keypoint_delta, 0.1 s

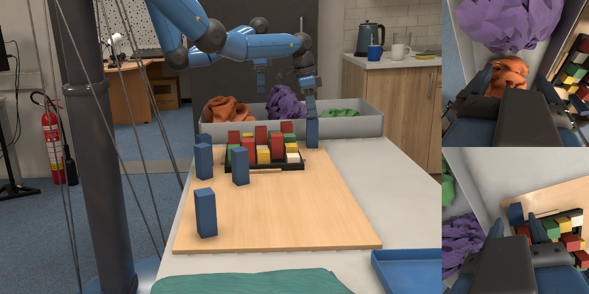R 286 340 1347, 17 98 -2, -14 0 -99, 55. L 136 295 1586, 0 100 0, -4 0 -100, 94. Base. Camera 480, -2 32 95, 100 6 0

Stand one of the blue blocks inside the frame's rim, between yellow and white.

R499513500 L500500500 B500500500
